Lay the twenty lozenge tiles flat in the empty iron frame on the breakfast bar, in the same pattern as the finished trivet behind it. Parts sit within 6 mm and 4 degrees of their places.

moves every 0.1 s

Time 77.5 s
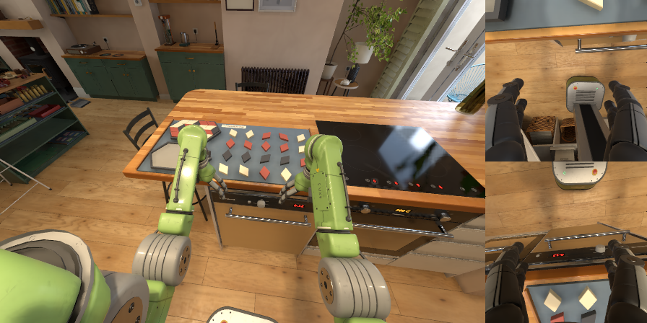C546 R553644339500600500402500520126t518426647i518574647m482574647r482426647e551606266 L463644351500600500598500480126t518574647i518426647m482426647r482574647e456608279 E512545

R500499499 L500499499
R500497499 L500497499
R500491499e500492501 L500491499e500492501
R500483499e500484501 L500483499e500484501
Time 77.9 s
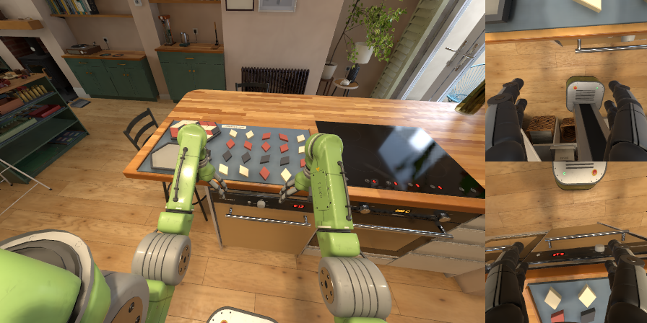C546 R553643339500600500402500520126t518426647i518574647m482574647r482426647e551606266 L463643351500600500598500480126t518574647i518426647m482426647r482574647e456608279 E512545

R500476498e500478501 L500476498e500478501
R500474498e500476501 L500473498e500477502
R500476499e500477501 L500476498e500478502
R500477499e500478501 L500478499e500478501
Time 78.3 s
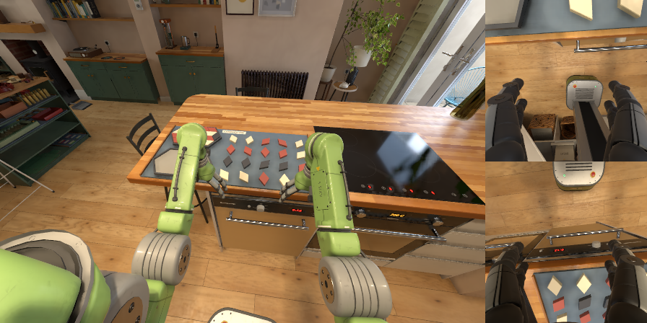C546 R553642339500600500402500520126t518426647i518574647m482574647r482426647e551606267 L463642351500600500598500480126t518574647i518426647m482426647r482574647e456609280 E512545

R501477499e500478501 L500478499e500478501
R501477499e500478501 L500477499e500478501
R500478499e500479501 L501478499e500479501
R500483498e500482500 L500482499e500481500
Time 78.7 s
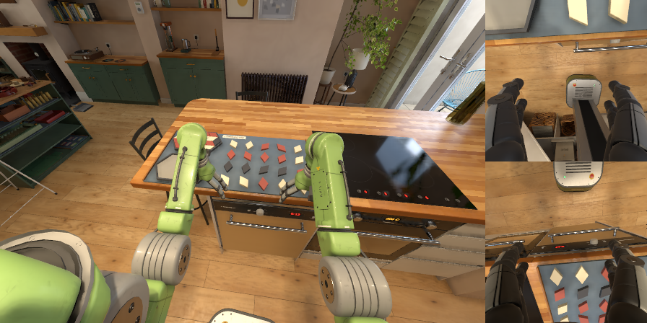C546 R553642339500600500402500520126t518426647i518574647m482574647r482426647e551606266 L463643351500600500598500480126t518574647i518426647m482426647r482574647e456608279 E512545

R500491498e500489500 L500490499e500489500
R500497499
hold
hold
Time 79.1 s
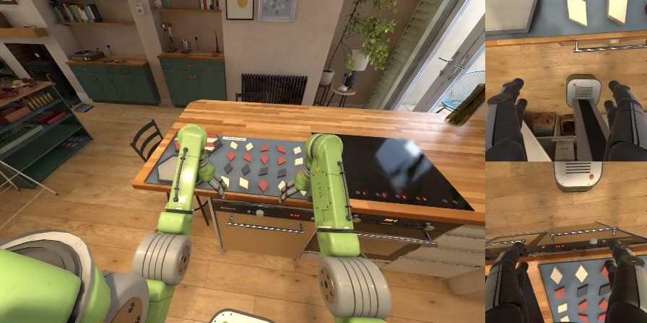C546 R553643339500600500402500520126t518426647i518574647m482574647r482426647e551605266 L463643351500600500598500480126t518574647i518426647m482426647r482574647e456608279 E512545

hold
L499499499
L493499502500498500500
L485499506500495500500
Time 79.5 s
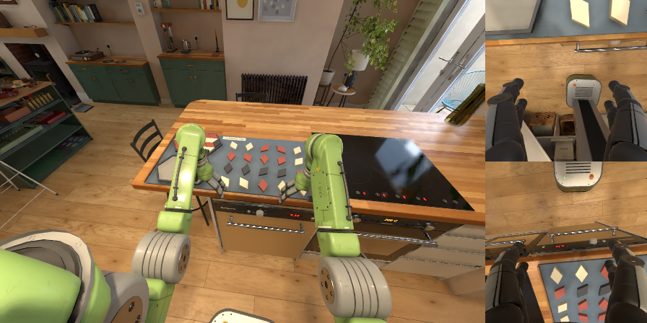C546 R553643339500600500402500520126t518426647i518574647m482574647r482426647e551605266 L461643353500600500598500482126t518574647i518426647m482426647r482574647e455607280 E512545

L475499511500493500500
L467499514500491500500
L463499515501490500500
L462499513501490500500
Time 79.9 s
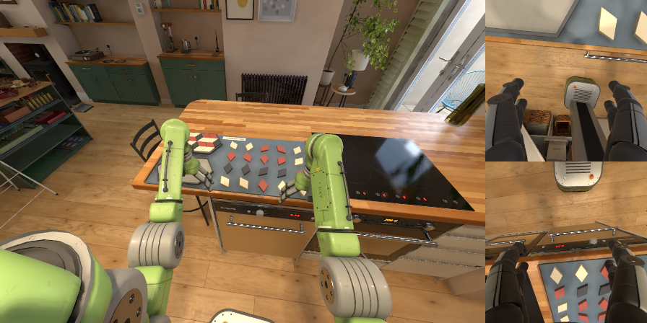C546 R553643339500600500402500520126t518426647i518574647m482574647r482426647e551605266 L447643359501600500600499495126t518574647i518426647m482426647r482574647e451606285 E512545

L461499511501491501500
L462499509500491501500
L469498506500492501500e488493510
L477498504501494501500e491494506
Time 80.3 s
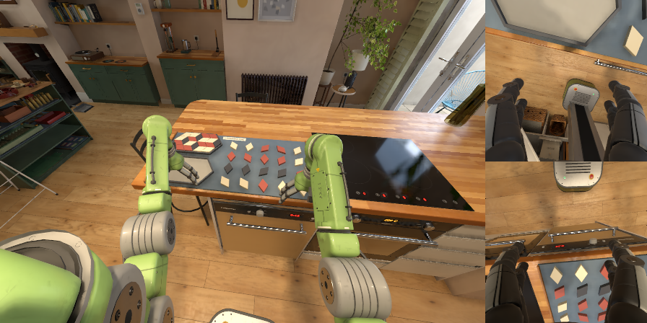C546 R553644339500600500402500520126t518426647i518574647m482574647r482426647e551606266 L432644363500600499600500508126t518574647i518426647m482426647r482574647e446605290 E512545

L488499501e496498503
Le499501502
hold
hold
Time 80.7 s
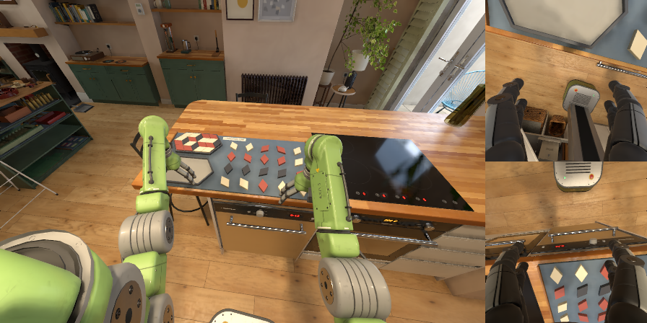C546 R553644339500600500402500520126t518426647i518574647m482574647r482426647e551606266 L430644363500600500600500509126t518574647i518426647m482426647r482574647e444605291 E512545

L501499499
hold
B502502503
B508507513
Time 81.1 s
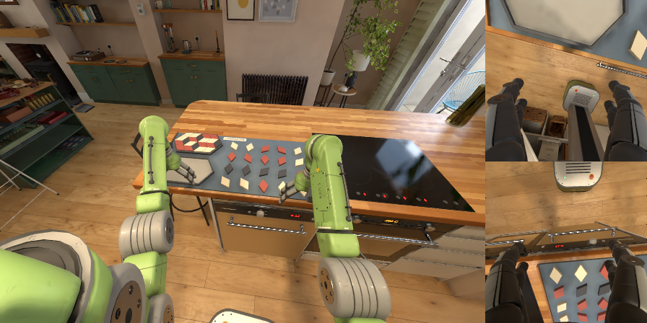C546 R553644340500600500402500520126t518426647i518574647m482574647r482426647e551606266 L429644364500600500600500509126t518574647i518426647m482426647r482574647e444605291 E512545

B516515528
B524523542
B530530554
B535536563
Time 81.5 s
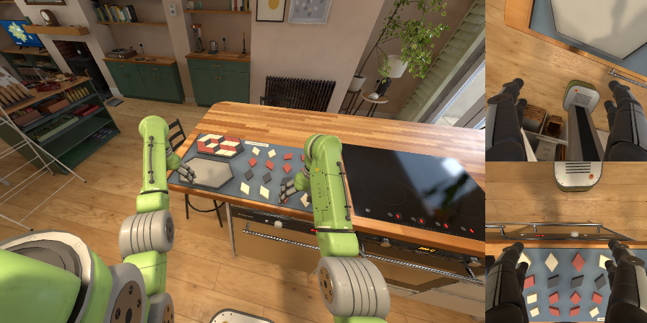C546 R552644340500600500402500520126t518426647i518574647m482574647r482426647e552606264 L429644364499600500600501509126t518574647i518426647m482426647r482574647e446605291 E512545

B538540570
L498500498500500499500 B539541572
B539540572
L500497495 B537538568
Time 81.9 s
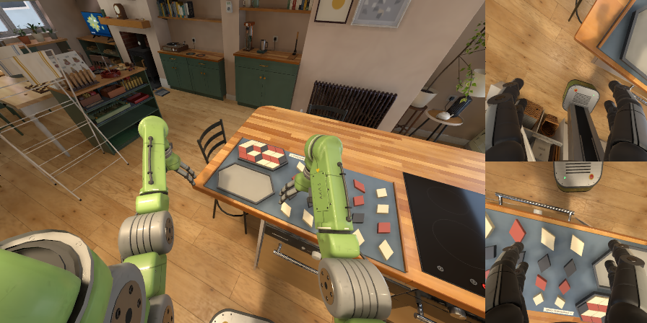C546 R553644339500600499402500520126t518426647i518574647m482574647r482426647e554605261 L430645363500600500600500509126t518574647i518426647m482426647r482574647e448605288 E512545

B533534562
B528529552
B522522539
B515514526
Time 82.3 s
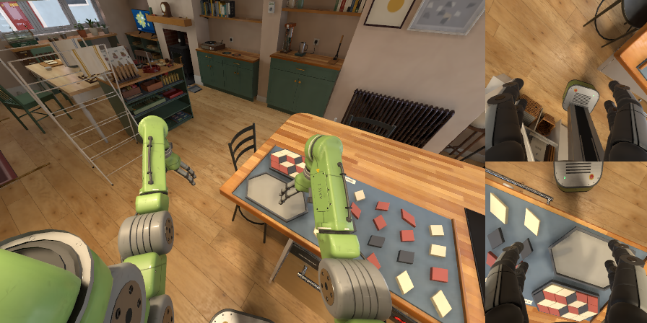C546 R554644338501600499402501520126t518426647i518574647m482574647r482426647e553605262 L430645362501600500600499509126t518574647i518426647m482426647r482574647e447604288 E512545

B506505512
hold
hold
hold
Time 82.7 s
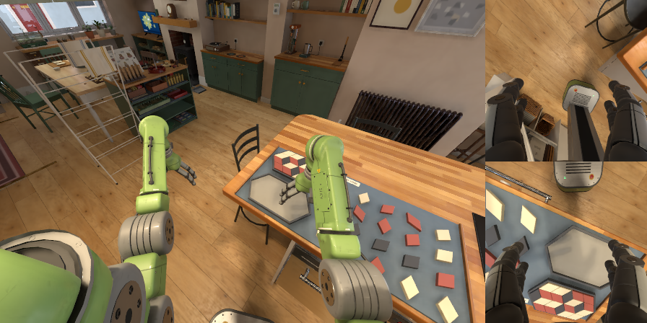C546 R553644339500600500402500520126t518426647i518574647m482574647r482426647e550606266 L430643363500600500600500509126t518574647i518426647m482426647r482574647e444604291 E512545

hold
hold
hold
hold
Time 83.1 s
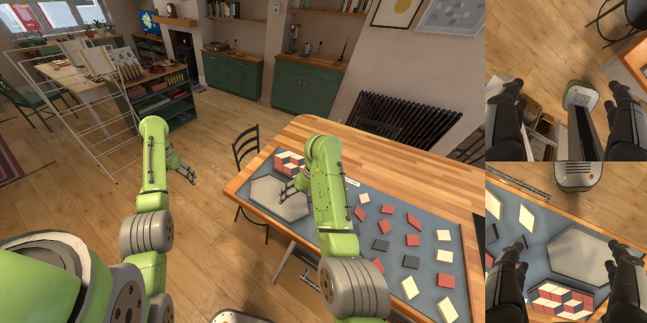C546 R553644339500600499402500520126t518426647i518574647m482574647r482426647e551606265 L430645363500600500600500509126t518574647i518426647m482426647r482574647e445604290 E512545

hold
hold
E499500
E484504
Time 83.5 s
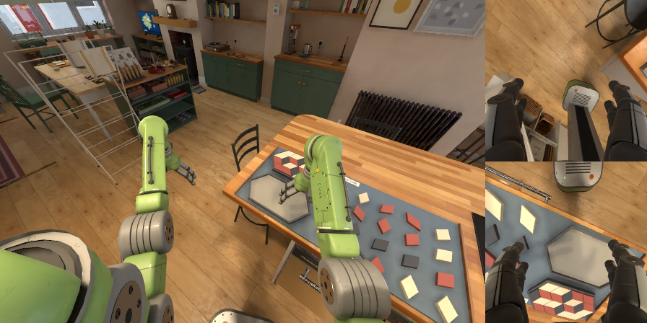C546 R553644340500600500402500520126t518426647i518574647m482574647r482426647e550606267 L429644363500600500600500510126t518574647i518426647m482426647r482574647e444605291 E512545

E455510
E421517
E396522
E388524
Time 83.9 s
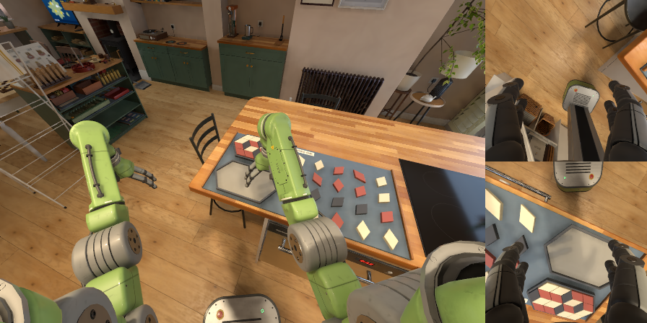C550 R513642352500600500401500487126t518426647i518574647m482574647r482426647e536604282 L389643334500600500591500542126t518574647i518426647m482426647r482574647e427603270 E493549

E402522
E432515
hold
hold
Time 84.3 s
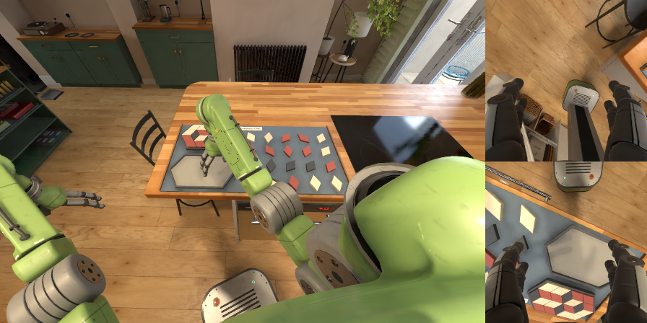C554 R477641352500600500409500459126t518426647i518574647m482574647r482426647e518603291 L363641299500600500575500566126t518574647i518426647m482426647r482574647e418602249 E476552

hold
hold
hold
hold
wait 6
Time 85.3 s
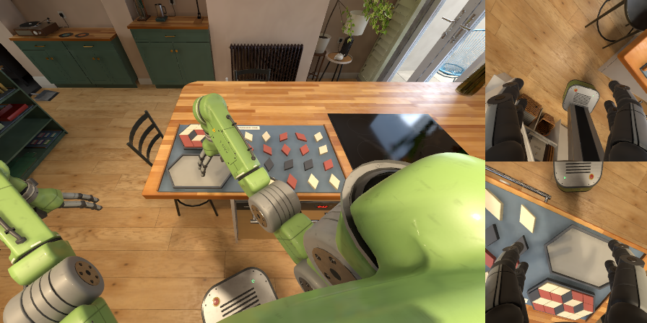C554 R476641351500600500409500458126t518426647i518574647m482574647r482426647e518603291 L363641297500600500575500567126t518574647i518426647m482426647r482574647e418602248 E475553

hold
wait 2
R509504500500498500500t500501500i500499500m500499500r500501500
R519509501500495500500t500507500i500494500m500494500r500506500
R530515503500493500500t500512500i500488500m500488500r500512500
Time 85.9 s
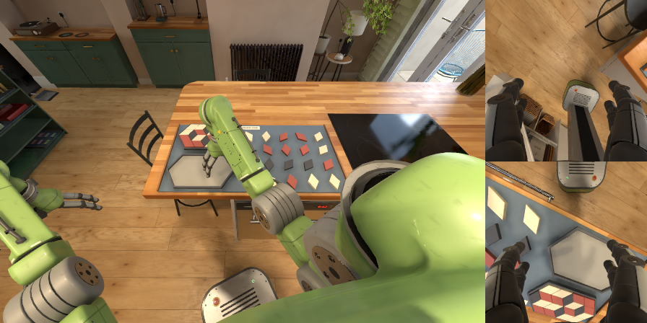C554 R482644352500600500411500454123t518430647i518570647m482570647r482430647e520604290 L363641297500600500575500567126t518574647i518426647m482426647r482574647e418602248 E475553

R537519504500491500500t500511500i500489500m500489500r500511500
R539520503500490500500t500509499i500489499m500489499r500511499
R537518503500490500500t500506500i500489500m500489500r500511500
R528514502500493500500t500505500i500489500m500489500r500511500
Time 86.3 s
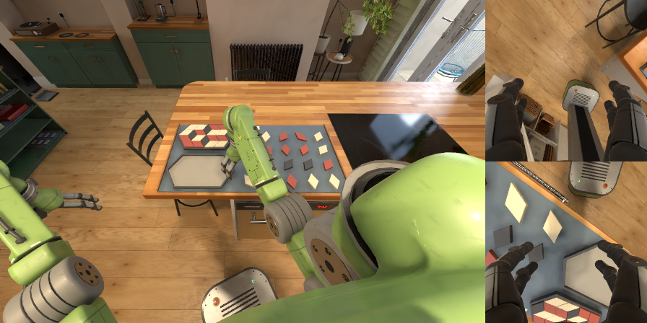C554 R497652354500600500419500442097t518442647i518555647m482555647r482445647e527609286 L363641297500600500575500567126t518574647i518426647m482426647r482574647e417602248 E475553

R518509501500496500500t500505500i500488500m500488500r500512500
R509505501t500507500i500489497m500489497r500511497
R504502500501499499500t500508500i500489493m500489493r500511493
Rt500508500i500488487m500488487r500512487
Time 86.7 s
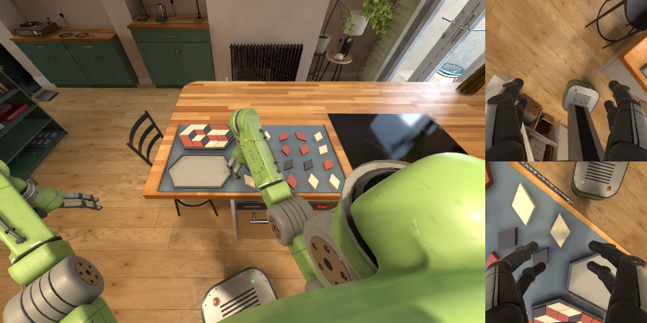C554 R501654354500600500421500439074t518451647i518540642m482540642r482460642e529611285 L363641297500600500575500567126t518574647i518426647m482426647r482574647e417602248 E475553

R501499499500500500500t500509498i500489487m500489487r500511487
Rt500509493i500496493m500496493r500504493
Rt500509490i500497495m500497495r500503495
Rt500510487
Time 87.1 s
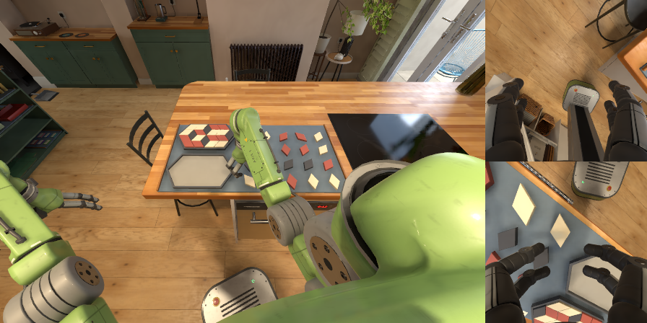C554 R500654354500600500421500439054t518462639i518532632m482532632r482468632e529611285 L363641297500600500575500567126t518574647i518426647m482426647r482574647e417602248 E475553

Rt500510494i500496498m500496498r500504498
Rt500509500i500487495m500487495r500513495
R501499498t500498501i500500501m500500501r500500501
Rt500499497i500502501m500502501r500498501
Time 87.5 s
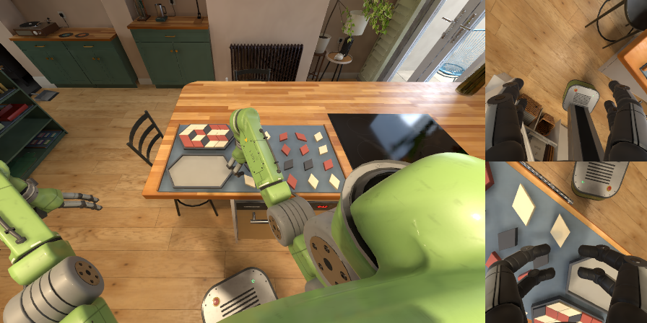C554 R501654354500600500421500439041t518469635i518526629m482526629r482474629e529611285 L363641297500600500575500567126t518574647i518426647m482426647r482574647e418602248 E475553

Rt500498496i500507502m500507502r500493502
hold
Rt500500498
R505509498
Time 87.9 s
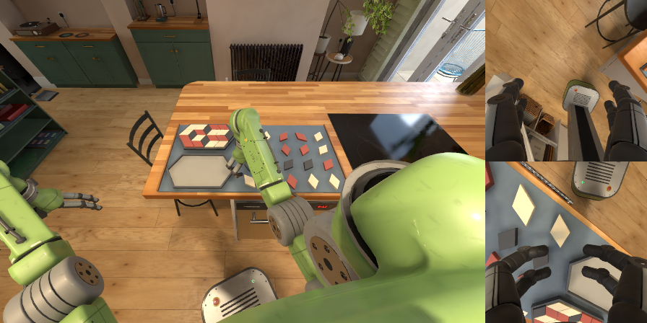C554 R501654354500600500421500439046t518469631i518531631m482531631r482469631e529611285 L363641297500600500575500567126t518574647i518426647m482426647r482574647e417602248 E475553

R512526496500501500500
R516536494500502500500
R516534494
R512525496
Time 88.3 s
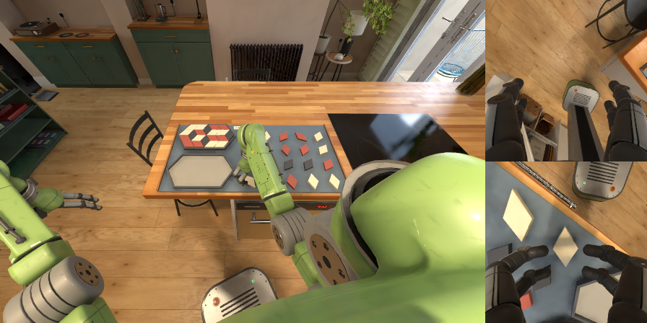C554 R507669352500600500420500441046t518469631i518531631m482531631r482469631e532618281 L363641297500600500575500567126t518574647i518426647m482426647r482574647e417602248 E475553

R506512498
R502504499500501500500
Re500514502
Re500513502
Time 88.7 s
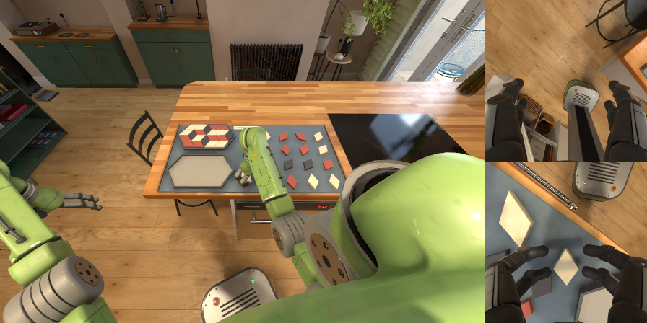C554 R507671352500600500419500441046t518469631i518531631m482531631r482469631e532621280 L363641297500600500575500567126t518574647i518426647m482426647r482574647e417602248 E475553

hold
hold
hold
R500491499
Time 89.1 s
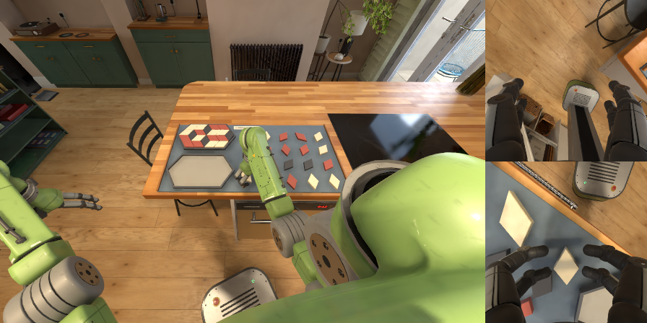C554 R507670352500600500419500441046t518469631i518531631m482531631r482469631e532623280 L363641297500600500575500567126t518574647i518426647m482426647r482574647e417602248 E475553

R500484500
R497487506
R493494512
R492500514
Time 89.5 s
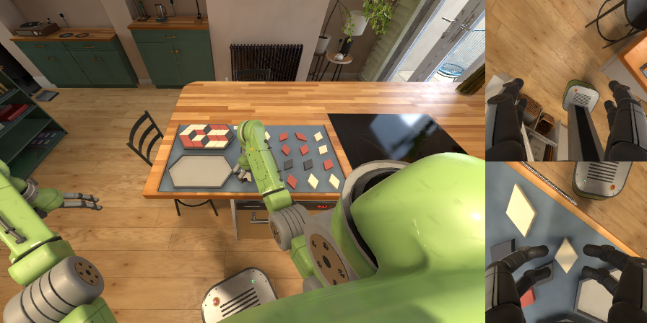C554 R505666356500600499419500441046t518469631i518531631m482531631r482469631e531620284 L363641297500600500575500567126t518574647i518426647m482426647r482574647e417602248 E475553

R493502512
R497501507
R499499502
R501499499
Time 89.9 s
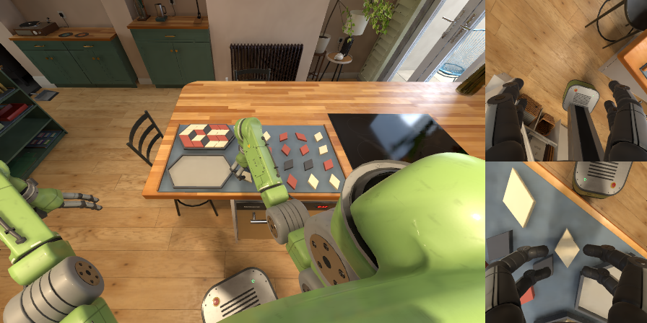C554 R504667358500600499419500441046t518469631i518531631m482531631r482469631e529620287 L363641297500600500575500567126t518574647i518426647m482426647r482574647e418602248 E475553

hold
R501500499
hold
hold
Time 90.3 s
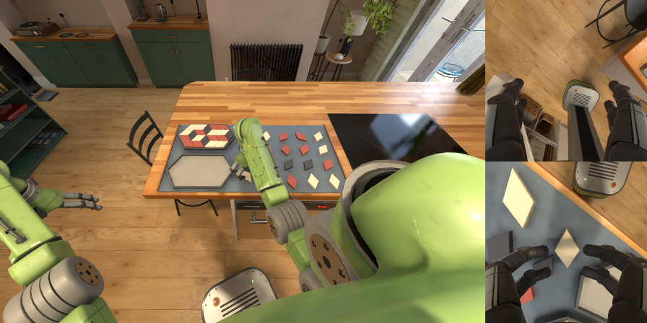C554 R504667359500600500419500441046t518469631i518531631m482531631r482469631e529620288 L363641297500600500575500567126t518574647i518426647m482426647r482574647e417602248 E475553

hold
R510499497500501500500
R522499494
R533501491501502500500
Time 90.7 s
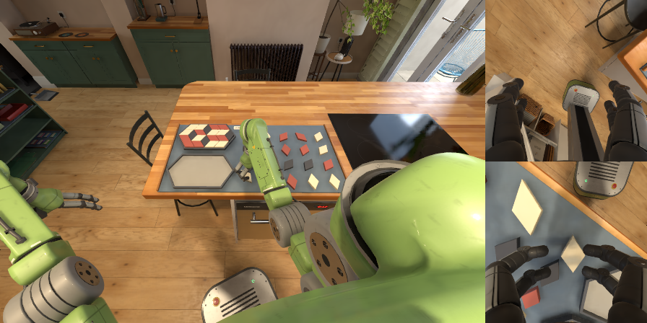C554 R510667357500600500418500442046t518469631i518531631m482531631r482469631e531620286 L363641297500600500575500567126t518574647i518426647m482426647r482574647e418602248 E475553

R540503489
R543505489500502500500
R541507490
R532509492
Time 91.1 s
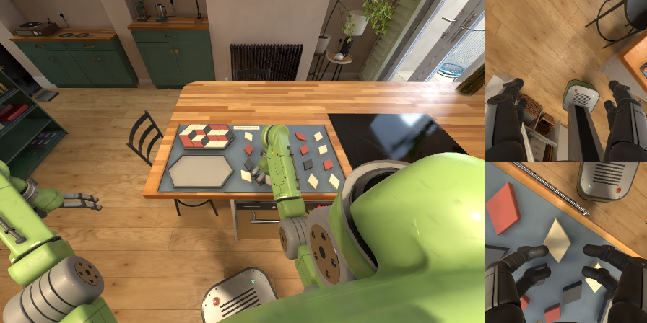C554 R527669353499600500417500444046t518469631i518531631m482531631r482469631e536622279 L363641297500600500575500567126t518574647i518426647m482426647r482574647e417602248 E475553

R521508494500501499500
R510505497
R504502498
hold
hold
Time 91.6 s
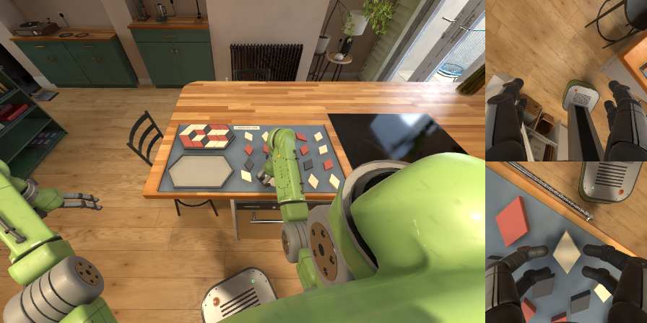C554 R531671352500600500416500445046t518469631i518531631m482531631r482469631e538623276 L363641297500600500575500567126t518574647i518426647m482426647r482574647e417602248 E475553

hold
R501509500t500504500i500495500m500495500r500505500
R500517500
R500513500t500505500i500495500m500495500r500505500
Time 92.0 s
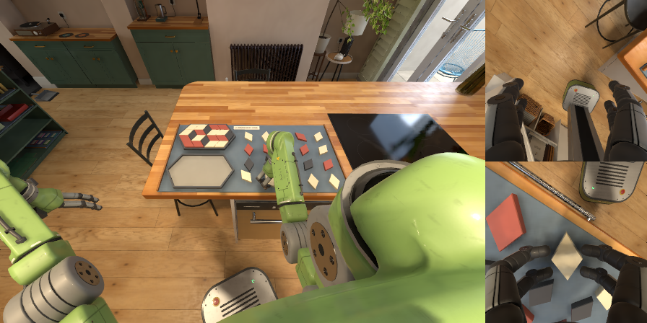C554 R531676352500600500416500445039t518472631i518527631m482527631r482473631e537625276 L363641297500600500575500567126t518574647i518426647m482426647r482574647e417602248 E475553

Rt500505500i500495500m500495500r500505500
Ri500495500m500495500r500505500
Ri500495500m500495500r500505500
Rt500502500i500495500m500495500r500505500
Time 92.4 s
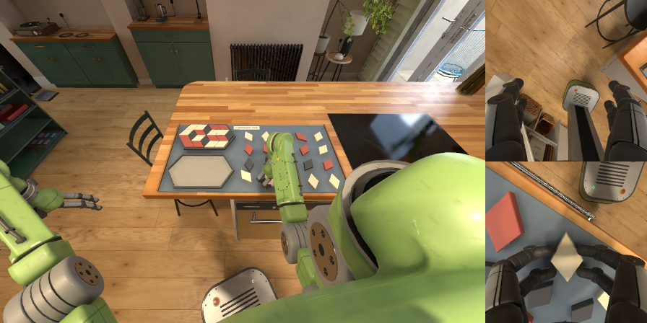C554 R531676352500600500416500445030t518476631i518522631m482522631r482478630e537625276 L363641297500600500575500567126t518574647i518426647m482426647r482574647e417602248 E475553

Rt500503500i500495500m500495500r500505500
Rt500503500i500495500m500495500r500505500
Rt500504500i500500499m500500499r500500499
Rt500500499i500497498m500497498r500503498
Rt500502498i500494497m500494497r500507497
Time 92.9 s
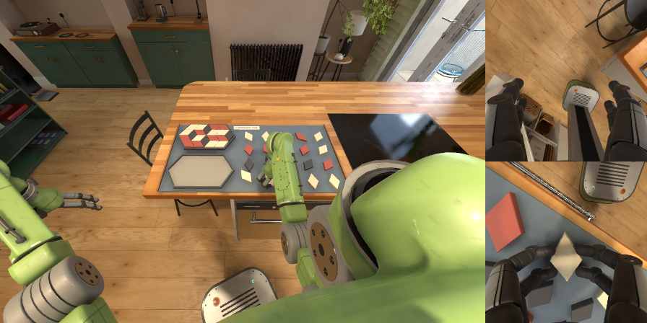C554 R531676352500600500416500445027t518478631i518521631m482521631r482479631e537625276 L363641297500600500575500567126t518574647i518426647m482426647r482574647e417602248 E475553

R501498499t500503497i500491496m500491496r500508496
R501495499
R501490499r500509496
R499485499500501500500t500504498
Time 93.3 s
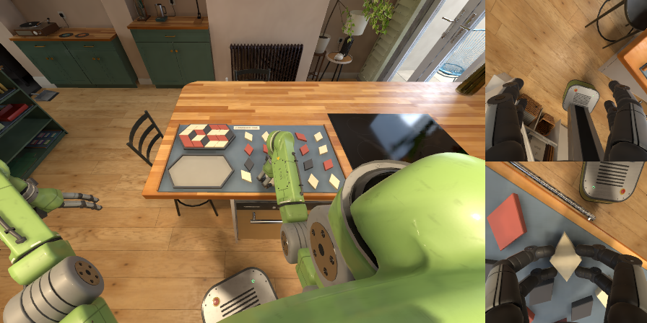C554 R531674352500600500416500445027t518478630i518520630m482520631r482478631e537624276 L363641297500600500575500567126t518574647i518426647m482426647r482574647e417602248 E475553

R495482499499505500500
R489481498499511500500t500505498i500491496m500491496r500510496
R483484498500515500500
R478488498500518500500
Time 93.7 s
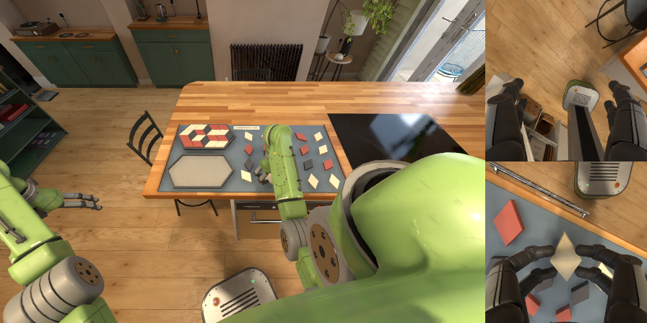C554 R526667352501600500409500458027t519478630i518520631m482520631r482478631e536622277 L363641297500600500575500567126t518574647i518426647m482426647r482574647e417602248 E475553

R477492498500519501500
R477494498500519501500
R477497498500519500500
R476499498500519500500
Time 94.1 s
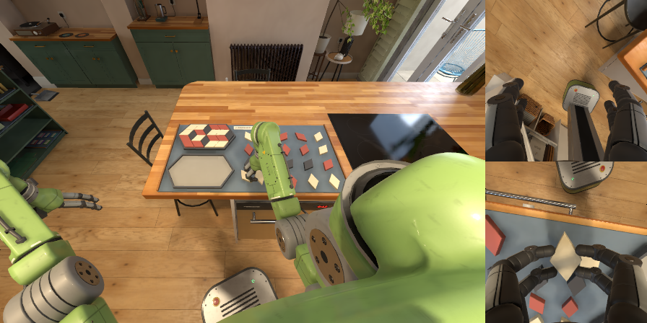C554 R516664351500600500401500486026t519478631i518520631m482520631r482478631e534623279 L363641297500600500575500567126t518574647i518426647m482426647r482574647e417602248 E475553

R476500498500519501500
R476499498500519501500
R477499498500519500500
R477499498500519500500e493499506
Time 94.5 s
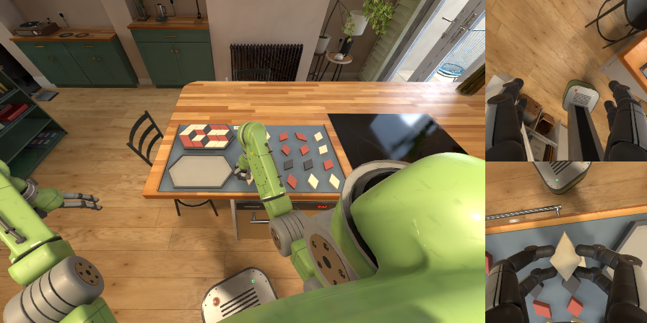C554 R505664351501600500401501515026t519478631i518520631m482520631r482478631e531624282 L363641297500600500575500567126t518574647i518426647m482426647r482574647e417602248 E475553

R477499498500519501500e492498506
R477499498500518501500e492500506
R477500498500519501500e491500506
R476499498501519500500e490498505
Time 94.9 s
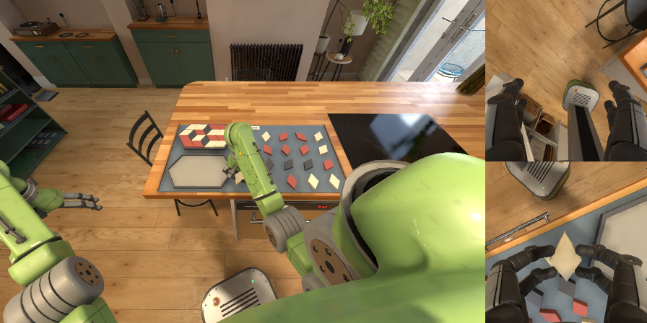C554 R495664350500600500409500542026t519478631i518520631m482520631r482478631e527624284 L363641297500600500575500567126t518574647i518426647m482426647r482574647e417602248 E475553

R477499498500519500500
R477499498500519501500
R477500498500519501500
R477501498500519500500
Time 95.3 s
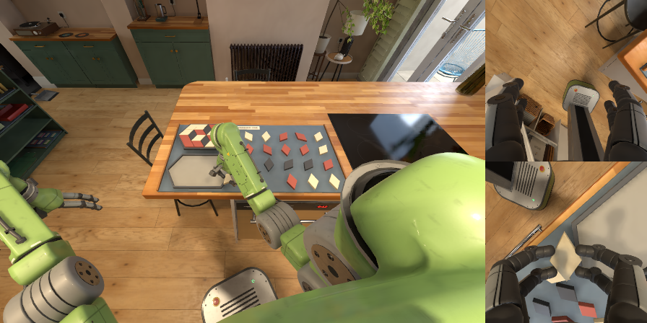C554 R484665350500600499425501566026t519478631i518520630m482520631r482478631e523624287 L363641297500600500575500567126t518574647i518426647m482426647r482574647e418602248 E475553

R477503498501519500500
R478505498501518501500
R484506498500515501500
R490506499500511501500
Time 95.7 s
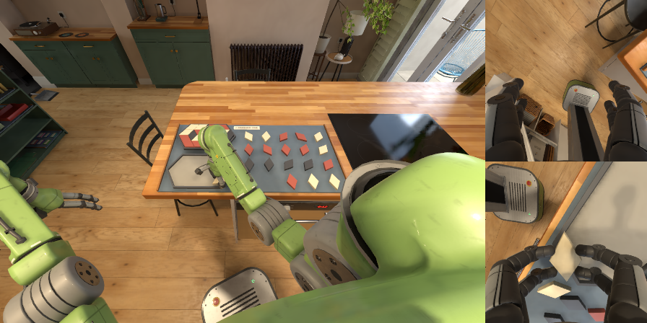C554 R475667349501600500445501584026t519478631i518520630m482520631r482478631e518627290 L363641297500600500575500567126t518574647i518426647m482426647r482574647e418602248 E475553

R495503499500506501500
hold
R501500499500501500500
hold
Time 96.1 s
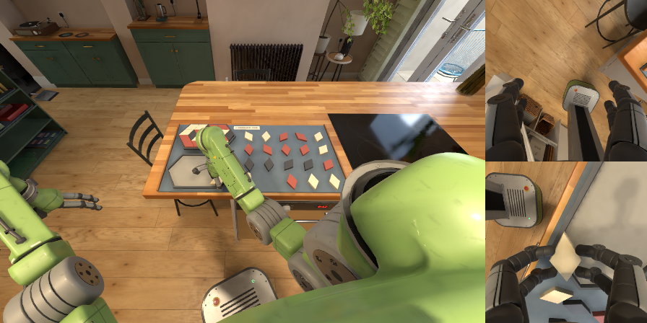C554 R473668349500600500450500587026t519478631i518520630m482520631r482478631e517628290 L363641297500600500575500567126t518574647i518426647m482426647r482574647e418602248 E475553

hold
hold
R498499502500501500500
R495500504
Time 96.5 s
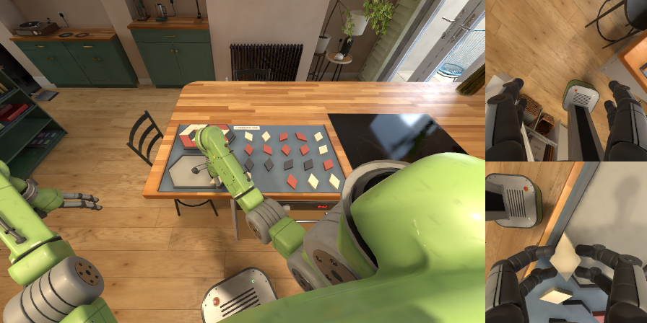C554 R472668350500600500451501587026t519478631i518520630m482520631r482478631e517628291 L363641297500600500575500567126t518574647i518426647m482426647r482574647e418602248 E475553

R496502503501501501500
R500505501
R501505500500500500500
R502505499
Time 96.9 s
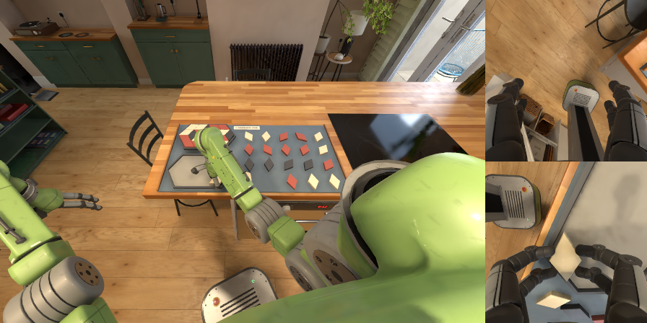C554 R471670351500600500452500588026t519478631i518520630m482520631r482478631e516629291 L363641297500600500575500567126t518574647i518426647m482426647r482574647e418602248 E475553

R502505498
R502506497
hold
R501501499
